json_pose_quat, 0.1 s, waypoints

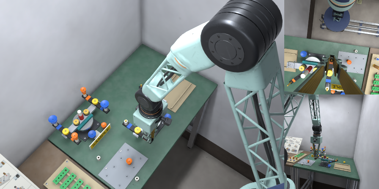R 558 -16 142, 1 0 -100, -1 100 0, 15. Base. Camera 240 432 1312, 34 -43 -84, -80 -60 -1
{"arm": {"position": [0.558, -0.016, 0.142], "rotation": [0.005, -0.004, 1.000, 0.000], "gripper": 0.015}, "base": [0.000, 0.000, 0.000]}

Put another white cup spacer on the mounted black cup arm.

{"arm": {"position": [0.558, -0.016, 0.136], "rotation": [0.002, -0.004, 1.000, 0.000], "gripper": 0.008}, "base": [0.000, 0.000, 0.001]}
